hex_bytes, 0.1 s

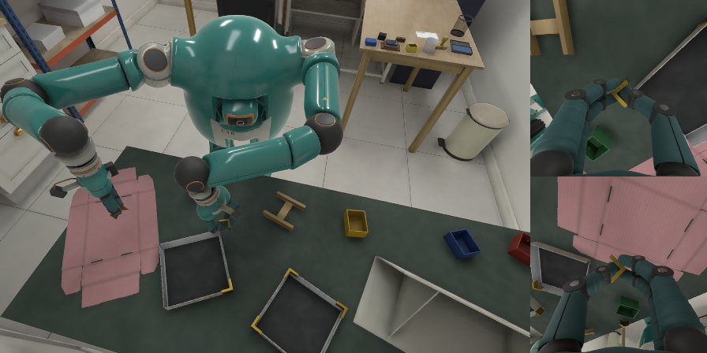R -348 614 350, 3 100 -8, -61 8 79, 0, tips 0 -8 145, 12 7 146, -12 8 146. L -79 682 351, 22 97 5, -57 17 -80, 0, tips 0 9 145, 12 -6 146, -12 -7 146. Base. Camera 749, 3 80 60, 100 -4 0

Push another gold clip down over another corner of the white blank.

83C79E7FF82A82F723FFF8008008008008008008008008007C782F8068608037C8FFE800800800800800800800800800800800800
